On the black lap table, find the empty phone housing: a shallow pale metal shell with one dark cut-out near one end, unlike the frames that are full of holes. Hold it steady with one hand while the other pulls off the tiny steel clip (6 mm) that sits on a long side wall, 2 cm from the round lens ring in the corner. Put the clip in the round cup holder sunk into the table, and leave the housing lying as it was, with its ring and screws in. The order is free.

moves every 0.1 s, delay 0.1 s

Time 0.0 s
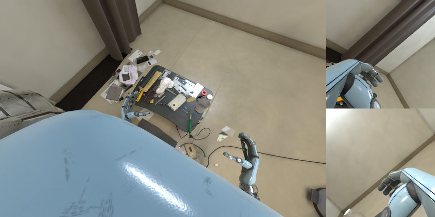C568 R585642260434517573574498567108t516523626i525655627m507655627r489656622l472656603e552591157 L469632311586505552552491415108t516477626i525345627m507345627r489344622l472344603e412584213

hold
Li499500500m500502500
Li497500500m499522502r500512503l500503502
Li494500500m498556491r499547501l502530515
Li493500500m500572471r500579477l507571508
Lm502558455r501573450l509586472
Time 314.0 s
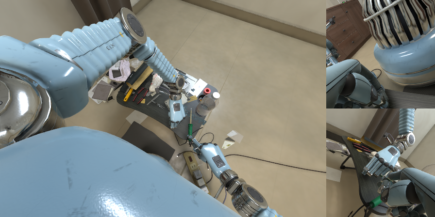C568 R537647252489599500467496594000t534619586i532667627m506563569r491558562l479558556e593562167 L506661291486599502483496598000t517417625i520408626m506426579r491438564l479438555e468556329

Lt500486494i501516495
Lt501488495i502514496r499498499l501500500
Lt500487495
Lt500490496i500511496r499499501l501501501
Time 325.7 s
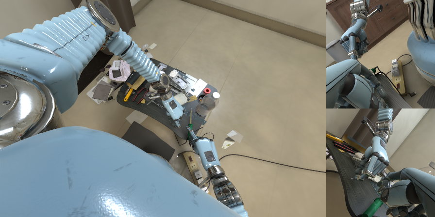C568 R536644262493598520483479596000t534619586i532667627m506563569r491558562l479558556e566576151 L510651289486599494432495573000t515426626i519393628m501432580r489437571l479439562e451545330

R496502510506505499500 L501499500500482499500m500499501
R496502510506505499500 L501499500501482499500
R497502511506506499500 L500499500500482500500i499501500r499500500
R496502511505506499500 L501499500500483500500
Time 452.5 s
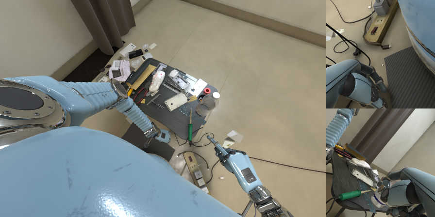C568 R558636249492597524468475591000t534619586i532667627m506563569r491558562l479558556e582554148 L490714271455589510413454520037t517442628i524376630m506402621r488395620l473389606e446594302

Lt500528498i494479497m501521472r503533461l506543467
Lt500517497i495487497r502516469l504525466
Lt500508498m501503492l502509482
Lt500503499
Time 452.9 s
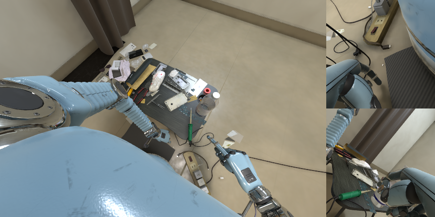C568 R558636249492597524468475591000t534619586i532667627m506563569r491558562l479558556e582554148 L491714271455589510413454520070t517475627i517347628m506430587r490436576l479438569e446594302

Lt500502499r500501497l501500497
Li500499500r500500498
Lm500500499l501500497
L504499496500502499500
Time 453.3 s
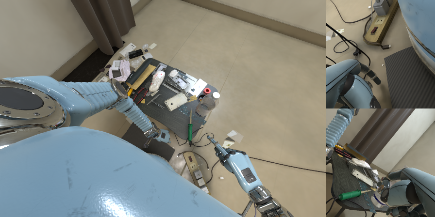C568 R558636249492597524468475591000t534619586i532667627m506563569r491558562l479558556e582554148 L490714271455589510414454520073t516477626i516345627m507431582r491437572l479438565e446594302

L510499492499504498500l501501498
L515500488499506497500
L518501486499507496500
L520502485499507496500
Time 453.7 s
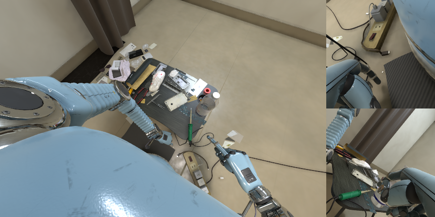C568 R558636249492597524468475591000t534619586i532667627m506563569r491558562l479558556e582554148 L495714267459590512414457526073t516477626i516345627m507431581r491437572l480439563e448595301

L520504486499507497500
L516507488499505498500
L512508491499503498500
L508507494
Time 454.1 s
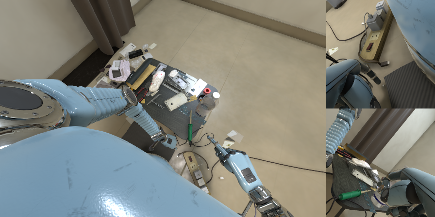C568 R558636249492597524468475591000t534619586i532667627m506563569r491558562l479558556e582554148 L503717262464592514415461535073t516477626i516345627m507431581r491437572l480439563e455598297

L505505497500501499500
L502503498
hold
hold
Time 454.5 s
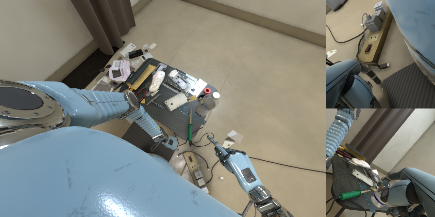C568 R558636249492597524468475591000t534619586i532667627m506563569r491558562l479558556e582554148 L505719261465593514415462536073t516477626i516345627m507431581r491437572l480439563e457600293

hold
L502503501
L503506501
L503506501
L501505501
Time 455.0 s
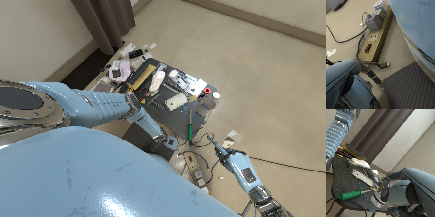C568 R558636249492597524468475591000t534619586i532667627m506563569r491558562l479558556e582554148 L506720261465593514415462536073t516477626i516345627m507431581r491437572l480439563e458600292

L501503500
hold
L500501501
hold
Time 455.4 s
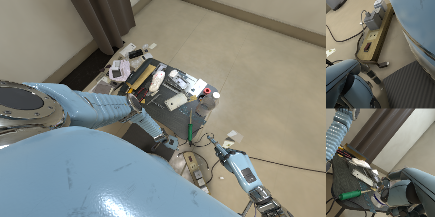C568 R558636249492597524468475591000t534619586i532667627m506563569r491558562l479558556e582554148 L507722261465593514415462536073t516477626i516345627m507431581r491437572l480439563e459601290

hold
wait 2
L500501500
hold
hold
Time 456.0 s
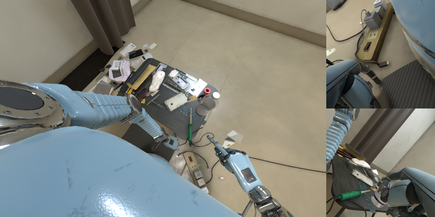C568 R558636249492597524468475591000t534619586i532667627m506563569r491558562l479558556e582554148 L507722261465593514415462536073t516477626i516345628m507431581r491437572l480439563e460601290

hold
L498499499
L496498498
L495499499
L495500500
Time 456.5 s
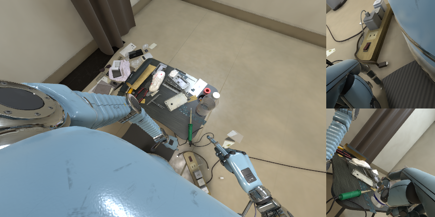C568 R558636249492597524468475591000t534619586i532667627m506563569r491558562l479558556e582554148 L506722261465593514415462536073t516477626i516345628m507431581r491437572l480439563e458601290

L496499500
L497499502
L498500503
L498500503
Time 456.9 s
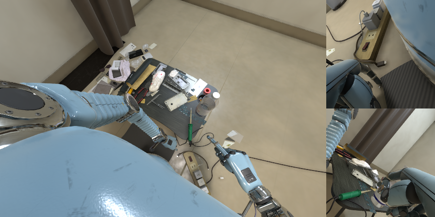C568 R558636249492597524468475591000t534619586i532667627m506563569r491558562l479558556e582554148 L504722261465593514415462536073t516477626i516345628m507431581r491437572l480439563e457601291

L497500502
L497500502
L498500502
L498499503
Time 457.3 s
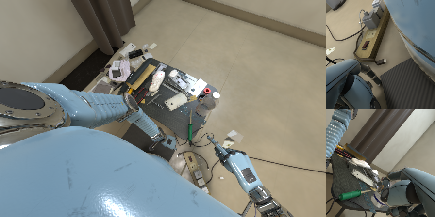C568 R558636249492597524468475591000t534619586i532667627m506563569r491558562l479558556e582554148 L503722262465593514415462536073t516477626i516345628m507431581r491437572l480439563e456601291

L498499503
L498500503
L498500502
L498500502
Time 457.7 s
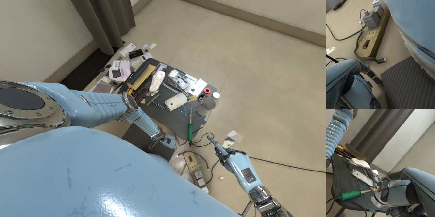C568 R558636249492597524468475591000t534619586i532667627m506563569r491558562l479558556e582554148 L502722263465593514415462536073t516477626i516345628m507431581r491437572l480439563e455601292

hold
hold
L499500500
hold
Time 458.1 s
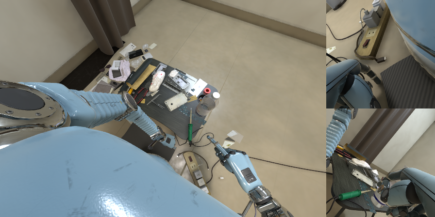C568 R558636249492597524468475591000t534619586i532667627m506563569r491558562l479558556e582554148 L502722264465593514415462536073t516477626i516345627m507431581r491437572l480439563e455600292

hold
hold
hold
L500499500i500501500
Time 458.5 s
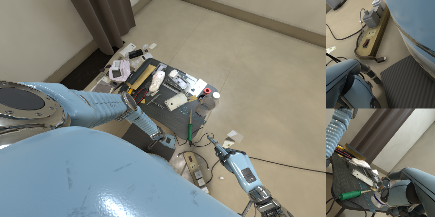C568 R558636249492597524468475591000t534619586i532667627m506563569r491558562l479558556e582554148 L501722264465593514415462536073t516477626i516344627m507431581r491437572l480439563e454600292

hold
L500498500
L501497500
L501496499i500499500
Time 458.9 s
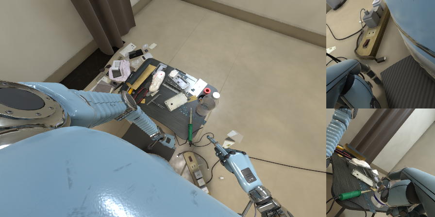C568 R558636249492597524468475591000t534619586i532667627m506563569r491558562l479558556e582554148 L501721264465593514415462536072t516477626i516345627m507431581r491437572l480439563e454600292

L502496499
L504496498
L505496497
L503497497
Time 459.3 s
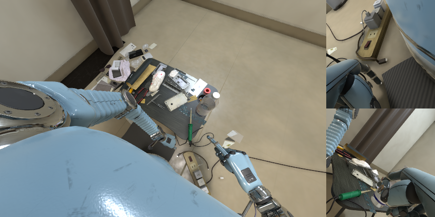C568 R558636249492597524468475591000t534619586i532667627m506563569r491558562l479558556e582554148 L502720264465593514415462536073t516477626i516344627m507431581r491437572l480439563e455599294

hold
hold
hold
hold
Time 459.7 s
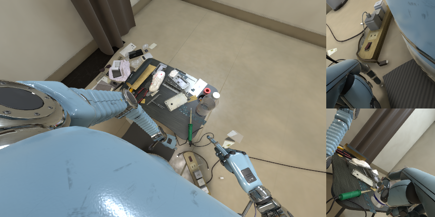C568 R558636249492597524468475591000t534619586i532667627m506563569r491558562l479558556e582554148 L503719263465593514415462536073t516477626i516344627m507431581r491437572l480439563e455599294

hold
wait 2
Li501500500m500499504
Li504500500m499490521
Li507500500m498464541
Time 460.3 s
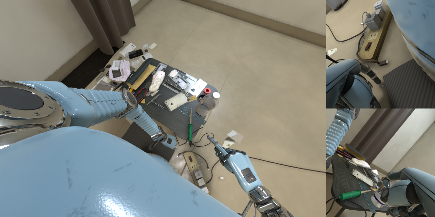C568 R558636249492597524468475591000t534619586i532667627m506563569r491558562l479558556e582554148 L503719263465593514415462536073t516477626i516344627m507431582r491437572l480439563e455599294

Li508500500m499429540
Lm501427521
Lm502452503
Lm501480497
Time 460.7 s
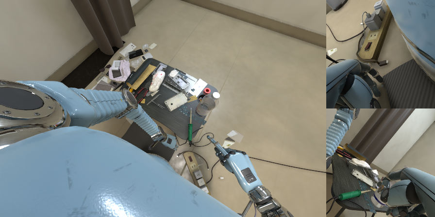C568 R558636249492597524468475591000t534619586i532667627m506563569r491558562l479558556e582554148 L503719263465593514415462536106t516477626i525345628m506365630r491437572l480439563e455599294

hold
hold
hold
hold
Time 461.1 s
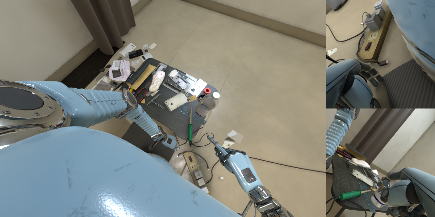C568 R558636249492597524468475591000t534619586i532667627m506563569r491558562l479558556e582554148 L503719263465593514415462536108t516477626i526345628m507345627r491437572l480439563e455599294

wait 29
L498502502498498495500
L495504505497496491500
L490506508496495488500
L489507508496495487500
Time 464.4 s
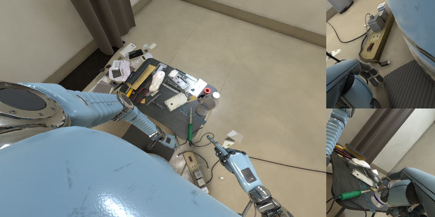C568 R558636249492597524468475591000t534619586i532667627m506563569r491558562l479558556e582554148 L503720263471595511411469534108t516477626i526345627m507345627r491437572l480439563e449601291

L487508508497495489500
L490507507498495491500
L493508506498496493500
L494509504499498495500
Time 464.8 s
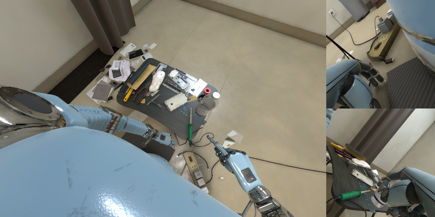C568 R558636249492597524468475591000t534619586i532667627m506563569r491558562l479558556e582554148 L499723267486599504405486529108t516477626i526345627m507345627r491437572l480439563e439606278

L497508502
L499505500
L500502501500499500500
L500501500
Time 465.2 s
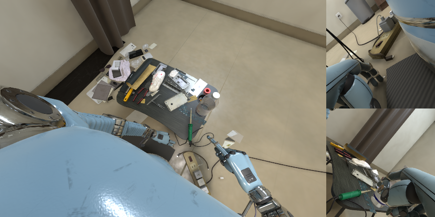C568 R558636249492597524468475591000t534619586i532667627m506563569r491558562l479558556e582554148 L498726268491600502404491527108t516477626i526345627m507345627r491437572l480439563e445608273

hold
hold
hold
L500501500
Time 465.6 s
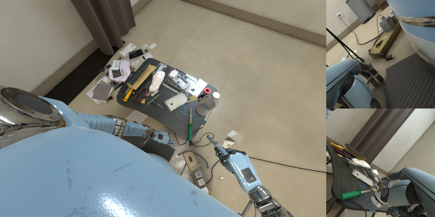C568 R558636249492597524468475591000t534619586i532667627m506563569r491558562l479558556e582554148 L498726267491600502404491527108t516477626i526345627m507345627r491437572l480439563e445608272

hold
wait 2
L500500500
hold
hold
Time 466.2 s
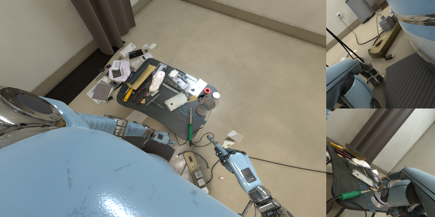C568 R558636249492597524468475591000t534619586i532667627m506563569r491558562l479558556e582554148 L498727268491600502404491527108t516477626i526345627m507345627r491437572l480439563e446608272

L500500500
L500501500
hold
hold
hold
